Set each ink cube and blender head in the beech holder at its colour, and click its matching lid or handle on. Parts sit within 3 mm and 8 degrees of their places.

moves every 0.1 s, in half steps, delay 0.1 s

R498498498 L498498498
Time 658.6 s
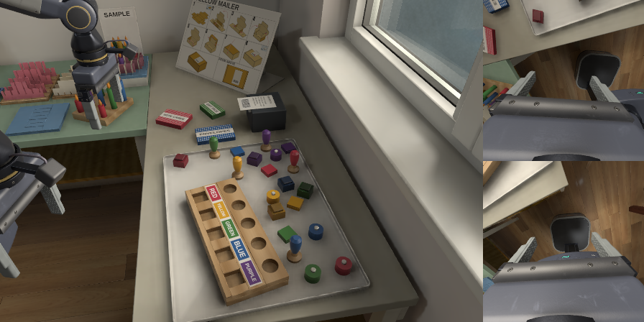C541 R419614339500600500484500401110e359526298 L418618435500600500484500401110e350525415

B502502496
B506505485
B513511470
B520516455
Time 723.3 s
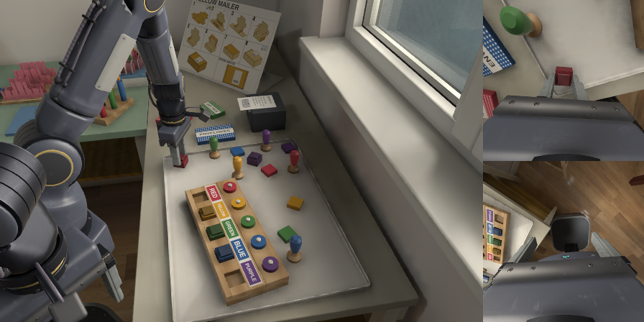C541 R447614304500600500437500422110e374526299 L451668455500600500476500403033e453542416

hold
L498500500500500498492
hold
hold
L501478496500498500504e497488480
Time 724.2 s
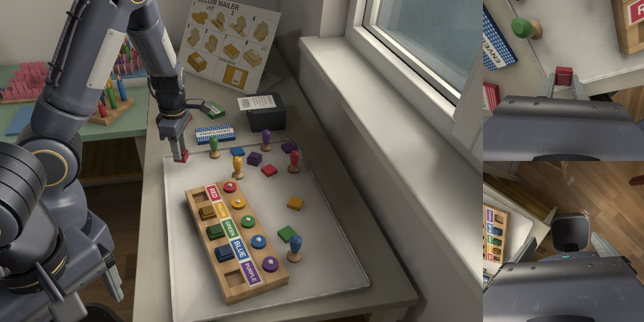C541 R447614304500600500437500422110e374526299 L453660450500600500483500401032e449536410

L537486413500462500500
L538496409500460500500
L538498411500462500500
L537498413498462500500e502492461
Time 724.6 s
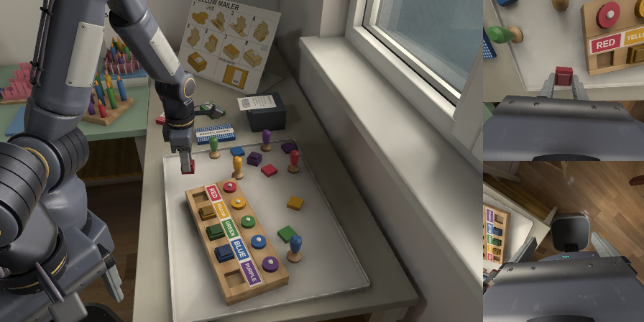C541 R447614304500600500437500422110e374526299 L461658433500600501508501400032e443530401

L534498420498464498500
L527498431500470498500
L522498446500478500500
L514502463500484500500
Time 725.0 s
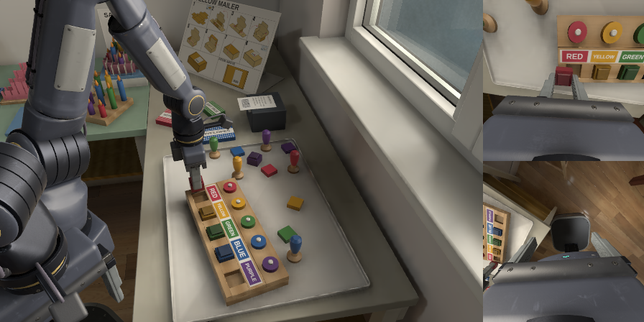C541 R447614304500600500437500422110e374526299 L468658418500600501531501405032e443529393

L509506478498490500500
hold
hold
hold
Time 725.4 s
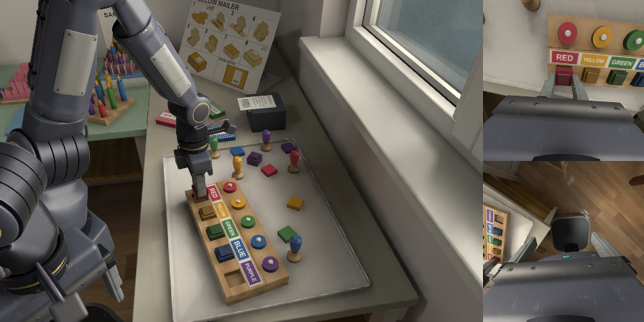C541 R447614304500600500437500422110e374526299 L470659414499600500537500407032e446529390

L498504498
L498508498
L498510498
L496512501
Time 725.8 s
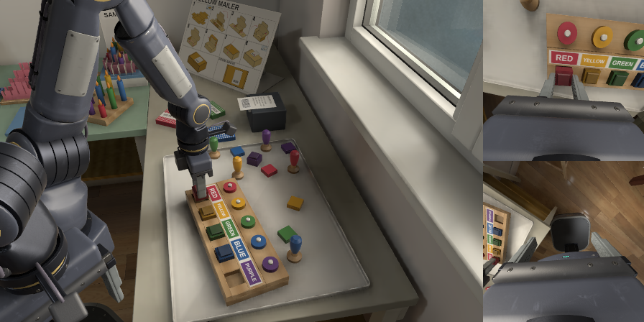C541 R447614304500600500437500422110e374526299 L470660414500600500537500407032e447530390

L496514501
L498514500
L500514500
L500510500
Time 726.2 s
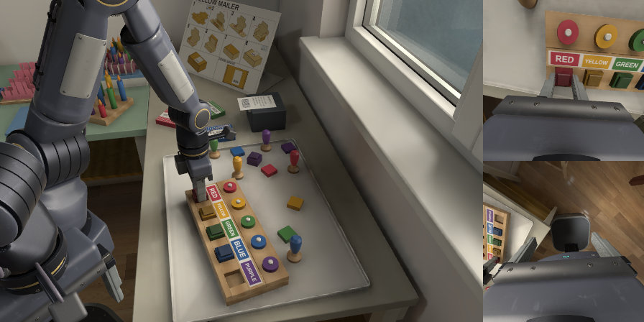C541 R447614304500600500437500422110e374526299 L470663414499600500537500407032e450532391

L500506500502502498500
hold
hold
L498498500500500500500
hold
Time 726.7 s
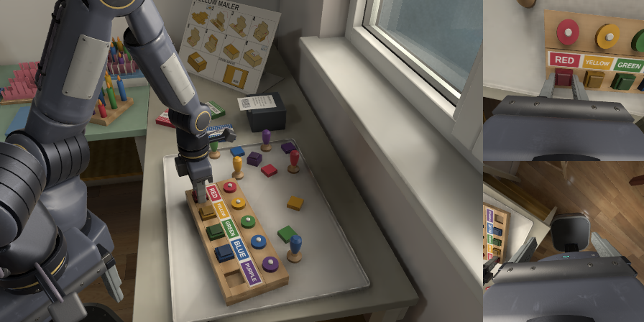C541 R447614304500600500437500422110e374526299 L470664414500600500536500407032e452533391

hold
hold
L498498500500500500512
hold
hold
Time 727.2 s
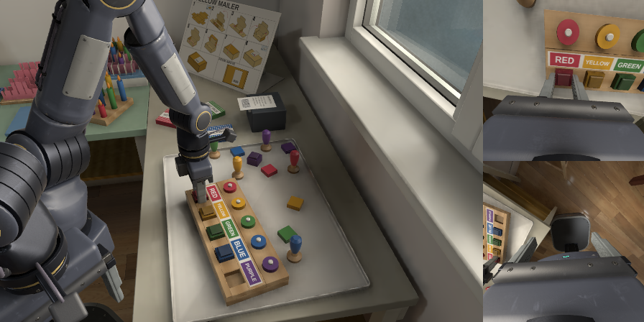C541 R447614304500600500437500422110e374526299 L470664414499600500537500407033e452533391

hold
hold
L498480500502500498500
L500456502
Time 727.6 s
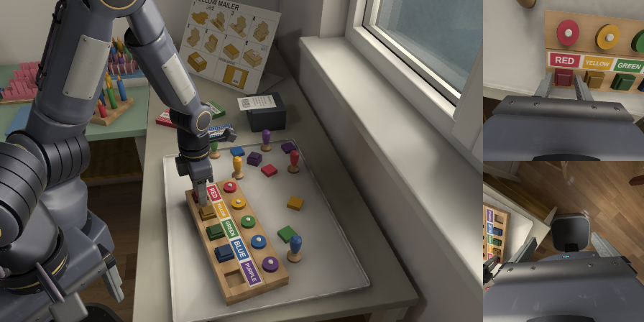C541 R447614304500600500437500422110e374526299 L470664414499600500537500407044e452533391

L512438514500492498500
L525436532500482500500
L541454552500472500500
L551478567500466500500
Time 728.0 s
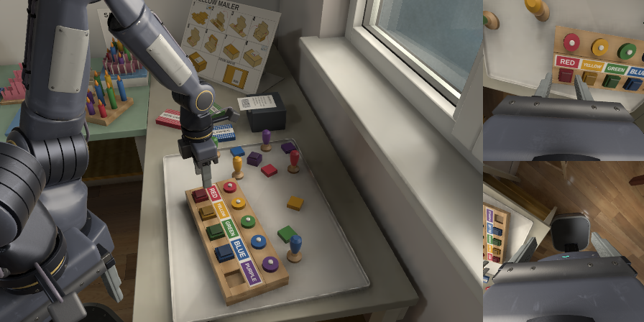C541 R447614304500600500437500422110e374526299 L474652418500600500544500410044e442528390

L556494574500462500500
L558498574500462500500
L559498576500462500500
L556498574500464500500
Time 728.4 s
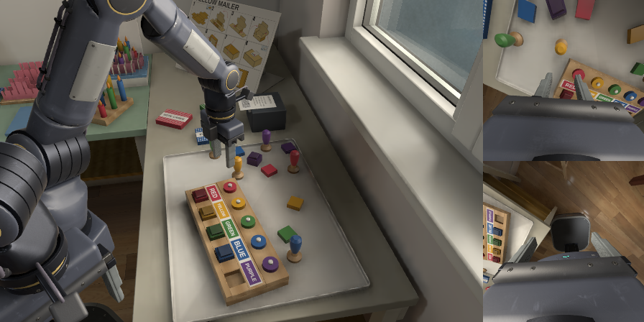C541 R447614304500600500437500422110e374526299 L486651433500600500566500425044e453534389

L559500576500462498500e569556511
L558500574502462498500
L551504567502466498500
L543506556500470500500
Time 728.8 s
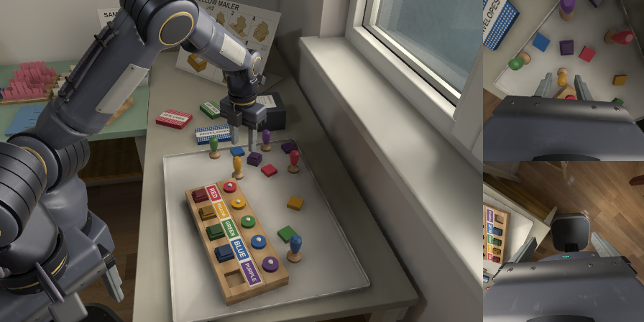C541 R447614304500600500437500422110e374526299 L498651449500600500584500445044e467545392

L531512540500480500500
L518516523500488498500
L506512509
L498502502502498498500
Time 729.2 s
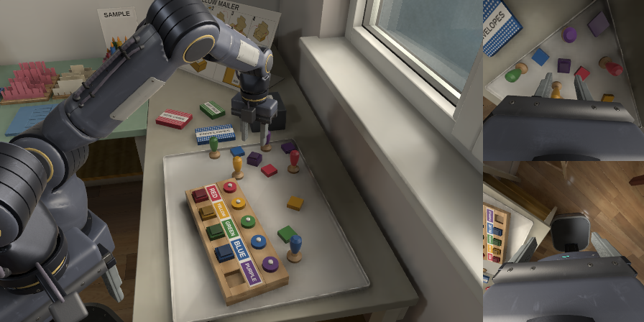C541 R447614304500600500437500422110e374526299 L504654456500600499590500457044e474553396

L496498501502500500500
hold
L498500500
L500516498
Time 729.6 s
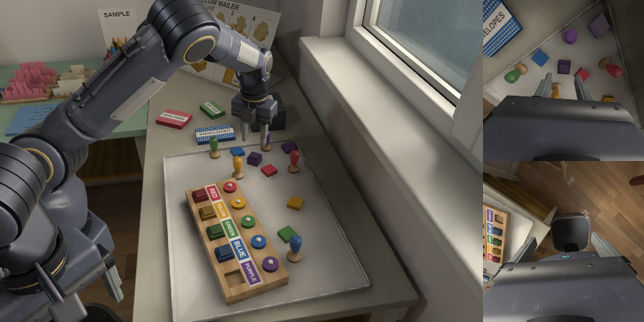C541 R447614304500600500437500422110e374526299 L504654456500600500590500457044e474554396

L500538498
L498552500
L498554500
L498544500
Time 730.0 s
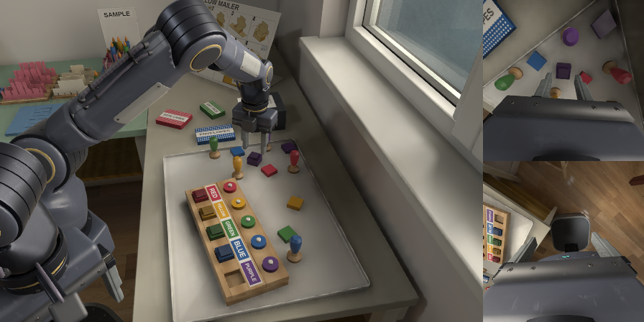C541 R447614304500600500437500422110e374526299 L504663456500600500590500457044e477558398

L498530498500500500483
L498514500
L498504500
L498500500
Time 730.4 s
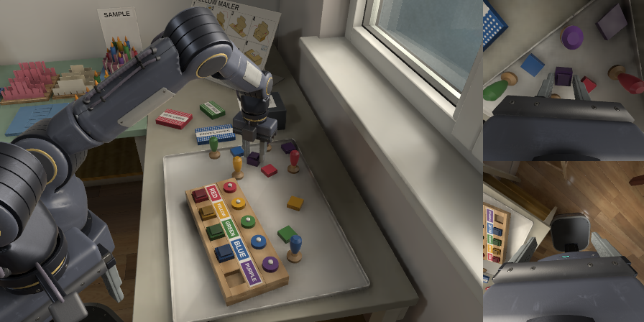C541 R447614304500600500437500422110e374526299 L504668456500600500590500457033e479562399

hold
hold
L498500498500500500492
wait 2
L497476496500500498504
L496452486500502498500e487472480
L492430463500508500500e474450462
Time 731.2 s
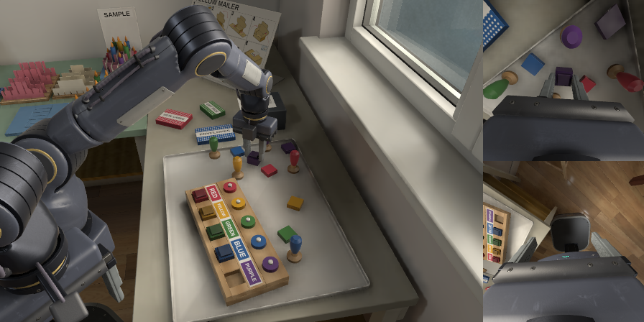C541 R447614304500600500437500422110e374526299 L504666456500600500590500457032e479561399

L490428437500514502500
L488434415500518500500
L485452405500520500500
L485464395500522500500
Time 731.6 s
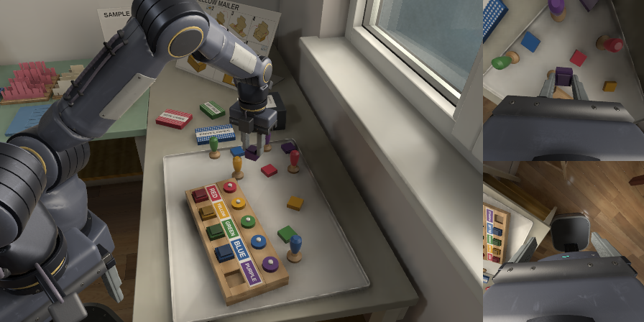C541 R447614304500600500437500422110e374526299 L503653442500600500585500448032e471548390

L485474395500522500500
L485480395500524500500
L485484391498524500500e454466453
L485488391498524502500e458474454
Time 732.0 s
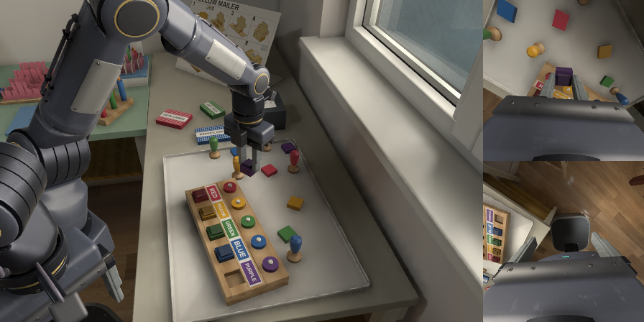C541 R447614304500600500437500422110e374526299 L500648420501600501576500434032e459537380

L484492389500524502500e458478454
L485494391500522500500e459482458
L485496391500522500500e463484459
L485498391498524500500e467488459
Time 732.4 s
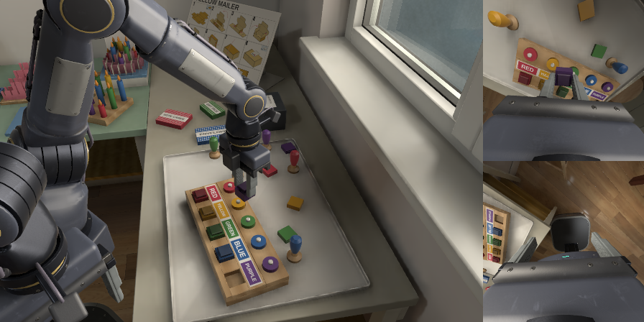C541 R447614304500600500437500422110e374526299 L497646398500600501564500423032e450532371

L485500391498524500500
L485504391500524500500
L485510391500524500500
L486520399500522500500
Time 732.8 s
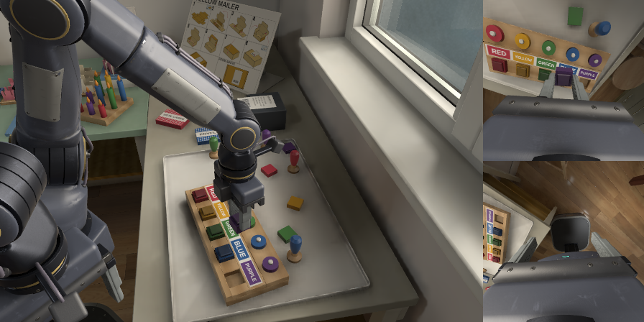C541 R447614304500600500437500422110e374526299 L495647375500600501549501413032e444531361

L487528409498520500500
L489536431498514498500
L492540453498510498500
L494538477
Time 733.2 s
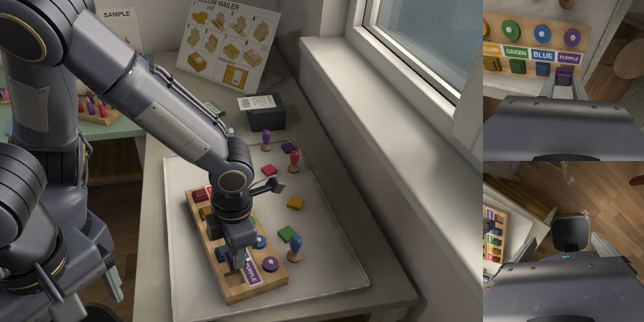C541 R447614304500600500437500422110e374526299 L493654358500600500538500408032e443533353

L496526490500502500500
L498514498
hold
hold
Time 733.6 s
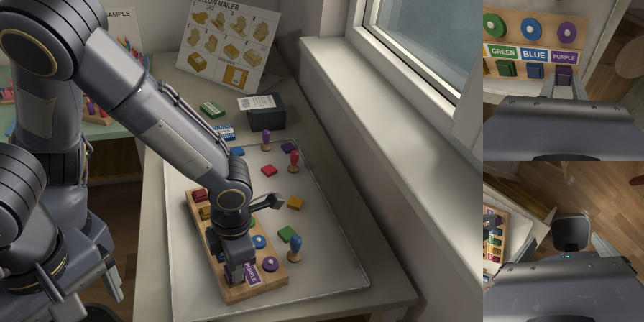C541 R447614304500600500437500422110e374526299 L493659356500600500537500407032e447536350

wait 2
L498502502
L498506502
L498510502500502500500
L498512500
L498514500
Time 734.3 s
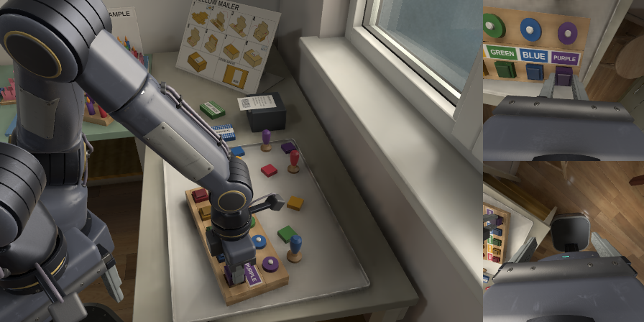C541 R447614304500600500437500422110e374526299 L493660356500600500536500407032e448537350

L496514501
L498516500
L500514500
hold
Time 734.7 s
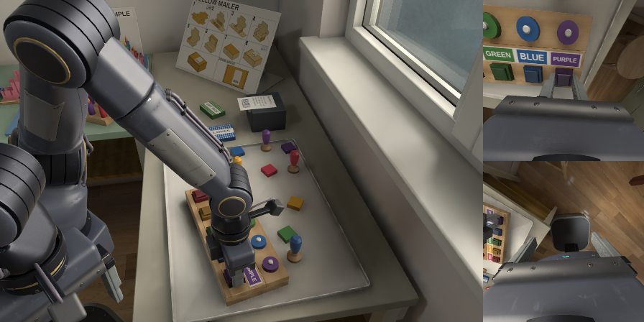C541 R447614304500600500437500422110e374526299 L492663356500600500536500407032e450539350

hold
hold
L498500502500500500512
hold
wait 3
